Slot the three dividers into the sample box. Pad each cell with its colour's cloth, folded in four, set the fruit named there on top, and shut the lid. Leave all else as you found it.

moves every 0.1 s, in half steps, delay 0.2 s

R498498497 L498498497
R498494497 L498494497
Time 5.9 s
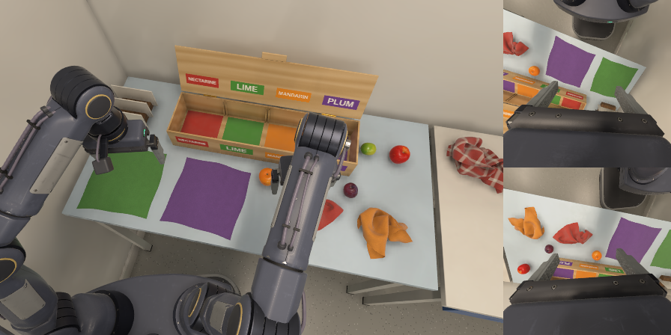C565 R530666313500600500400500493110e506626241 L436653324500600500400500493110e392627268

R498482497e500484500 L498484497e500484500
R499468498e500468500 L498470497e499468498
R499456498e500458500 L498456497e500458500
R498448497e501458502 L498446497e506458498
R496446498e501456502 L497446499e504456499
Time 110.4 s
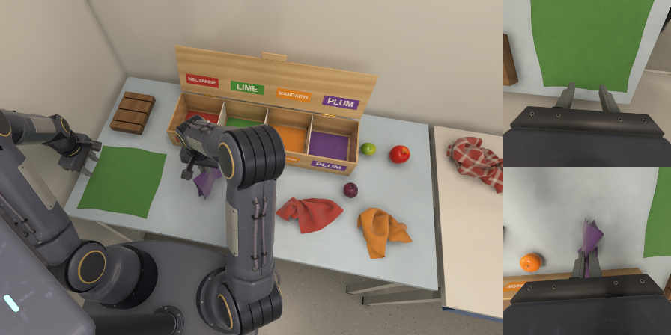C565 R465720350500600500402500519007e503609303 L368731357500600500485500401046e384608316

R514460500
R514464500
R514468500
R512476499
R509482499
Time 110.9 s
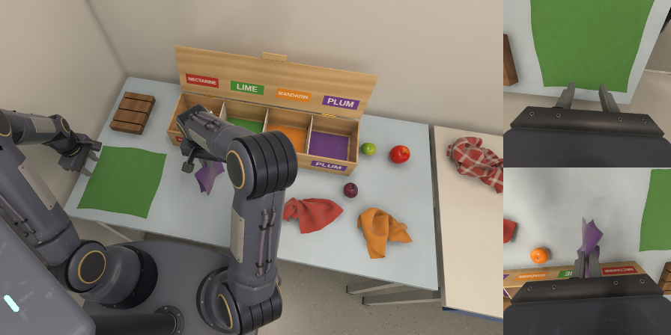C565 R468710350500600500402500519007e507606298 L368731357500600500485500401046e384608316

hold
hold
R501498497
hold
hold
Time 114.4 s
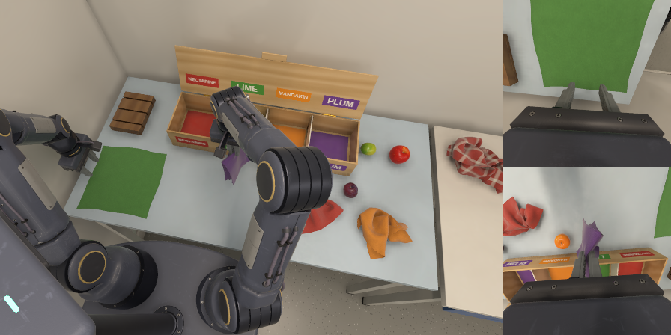C565 R492698356500600500402500519007e519603291 L368731357500600500485500401046e384608316

R563488515
R563494515
R561498515
R563498518
R563498518
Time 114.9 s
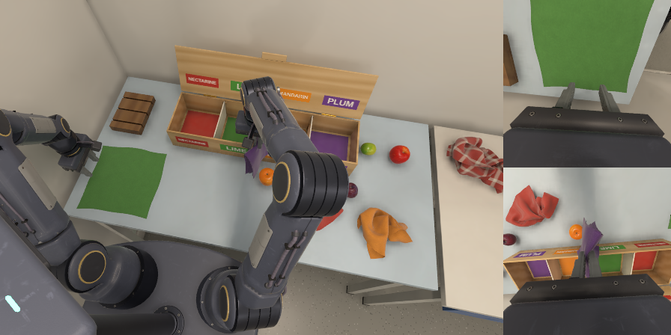C565 R509696360500600500402500519007e524605290 L368731357500600500485500401046e383608316

R561498519
R564498520
R562498521
R563498522
R563498522
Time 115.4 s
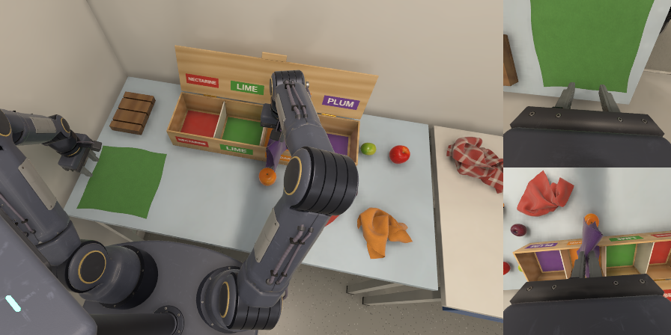C565 R525696366500600500402500519007e529608293 L368731357500600500485500401046e383608316

R562498521
R562498521
R561498522
R563498522
R562498521
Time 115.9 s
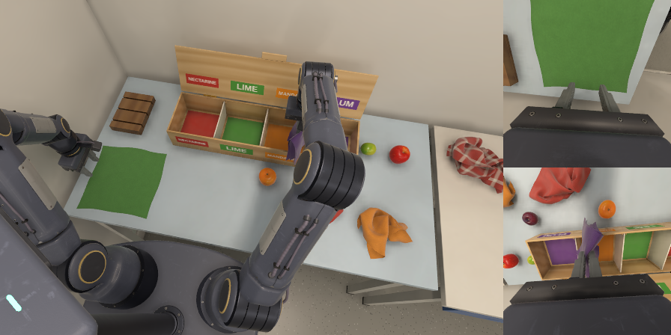C565 R542695372500600500402500519007e534613299 L368731357500600500485500401046e383608316

R561498519
R561498519
R560500517
R561500515
R561502515
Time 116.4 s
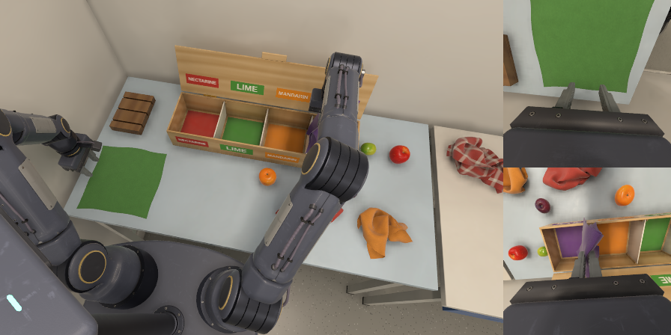C565 R559695378500600500402500519007e539621305 L368731357500600500485500401046e383608316

R561506515
R559518513
R554530509
R543542502
R529548497
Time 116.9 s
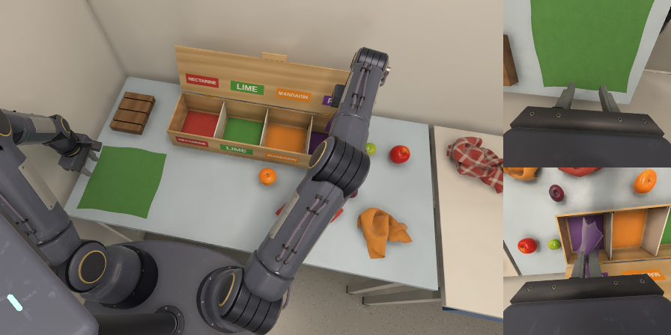C565 R575698382500600500402500519007e544633311 L368731357500600500485500401046e383608316

R518552495
R514554495
R514552495
R515544494
R514534495
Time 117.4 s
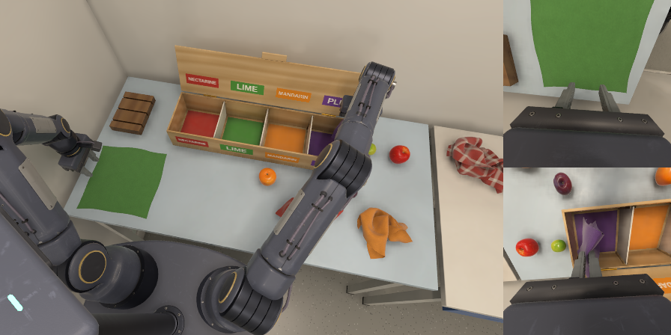C565 R582712382500600500402500519007e548640313 L368731357500600500485500401046e383608316

R511530495
R511524495
R509518496
R505510497
hold
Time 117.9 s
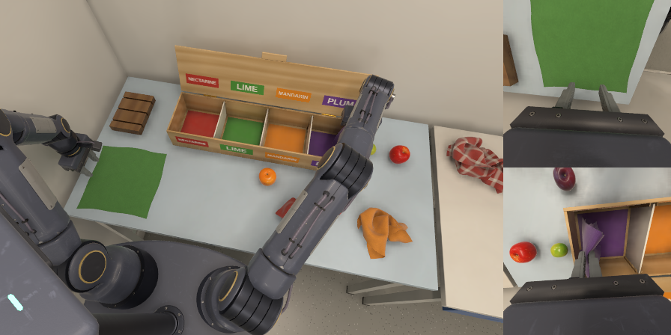C565 R585721382500600500402500519007e550644314 L368731357500600500485500401046e383608316

hold
R499496498
hold
hold
hold
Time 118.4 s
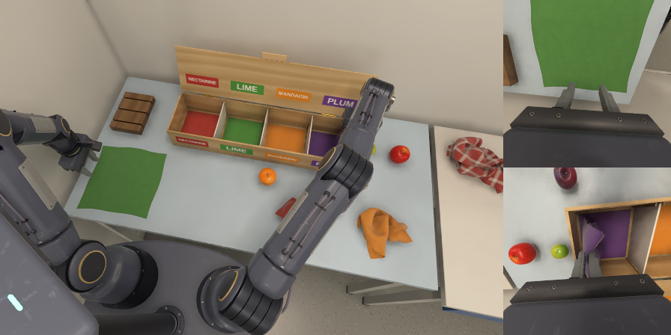C565 R586722382500600500402500519007e550644314 L368731357500600500485500401046e383608316

R497496499
hold
hold
hold
hold
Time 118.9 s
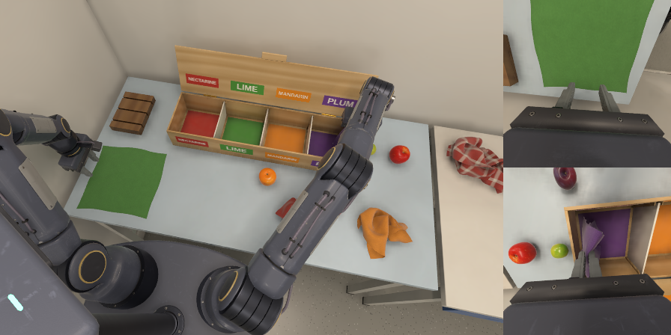C565 R586722382500600500402500519007e550644314 L368731357500600500485500401046e383608316

hold
hold
hold
hold
hold
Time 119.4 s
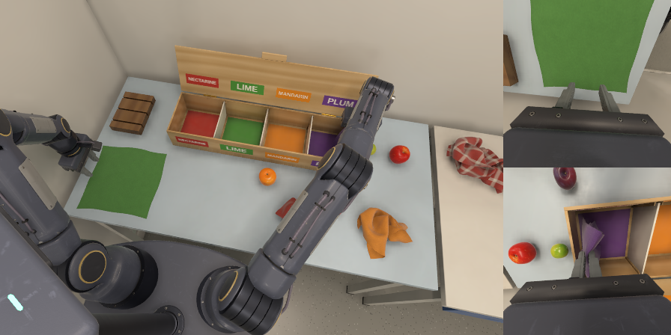C565 R586722382500600500402500519007e550644314 L368731357500600500485500401046e383608316

hold
hold
hold
hold
R501500497
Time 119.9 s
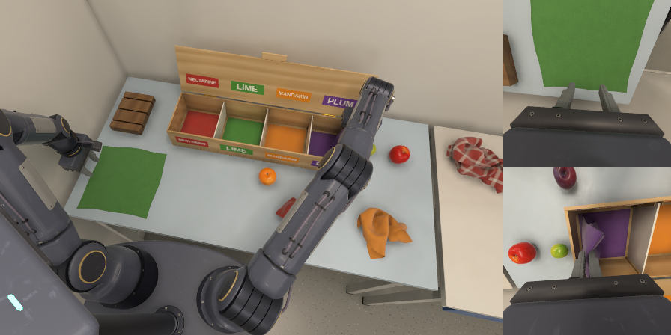C565 R586722382500600500402500519007e550644314 L368731357500600500485500401046e383608316

R505500497
R509500496
R511498495501500502500
R509500496
R509504496
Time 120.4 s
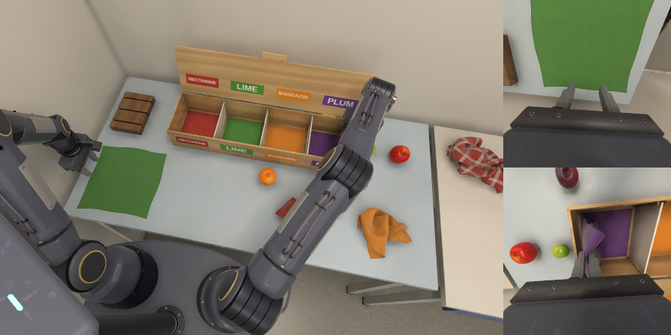C565 R587722382500600500402500519007e551645314 L368731357500600500485500401046e383608316

R508506497
R505506497
R499506498
R494506499
R493508500
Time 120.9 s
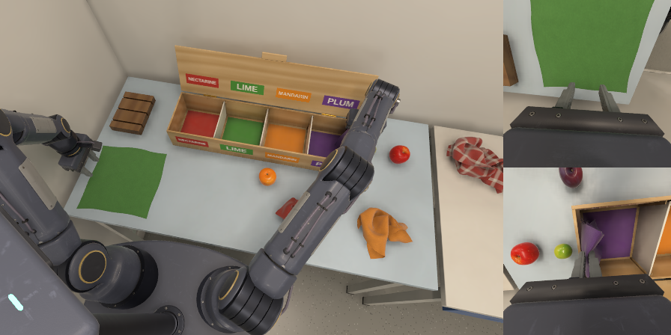C565 R589724381499600500402499519007e551647314 L368731357500600500485500401046e383608316

R493508500
R490508500
R490506500
R490504500
R490504500
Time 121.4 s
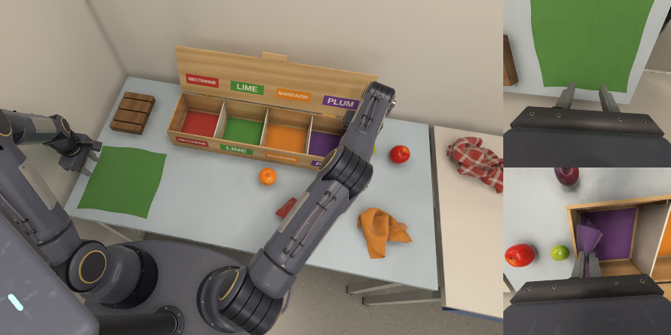C565 R587726382500600500402500519007e551647315 L368731357500600500485500401046e383608316

R490504500
R490504500
R490506500
R490506500
R490506500
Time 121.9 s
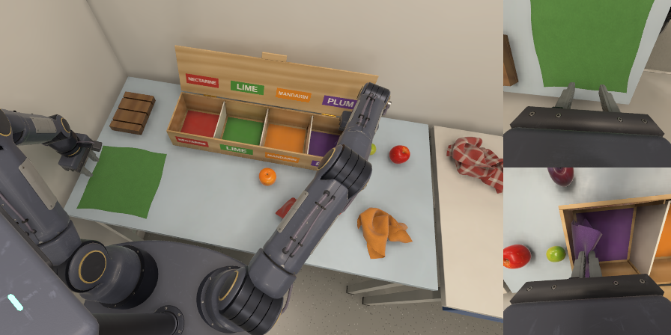C565 R585728382500600500402500519007e550647315 L368731357500600500485500401046e383608316

R490506500
R490506500
R490506500
R490506500
R492506498
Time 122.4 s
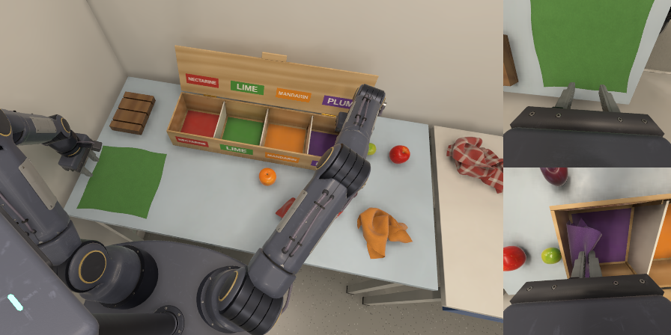C565 R582730383500600500402500519007e550647315 L368731357500600500485500401046e383608316

R490506500
R491504501
R490506500
R490506500
R490506500
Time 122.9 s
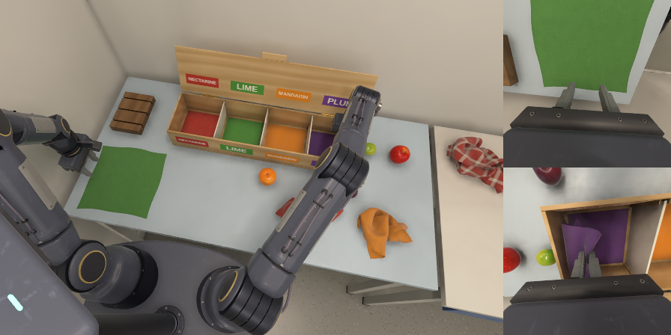C565 R580732383500600500402500519007e549646316 L368731357500600500485500401046e383608316

R490506500
R492506498
R493506500
R491506501
R490506500
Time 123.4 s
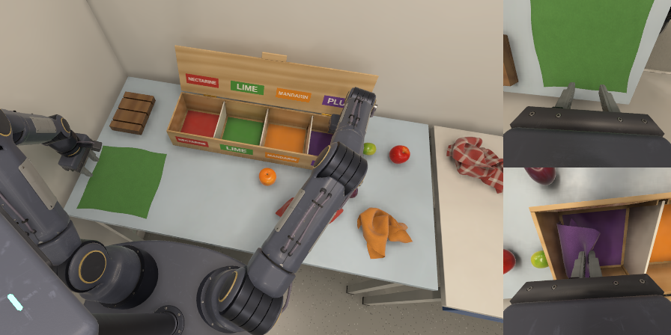C565 R578734384500600500402500519007e548646316 L368731357500600500485500401046e383608316

R490506500
R492506498
R490506500
R490506500
R490506500
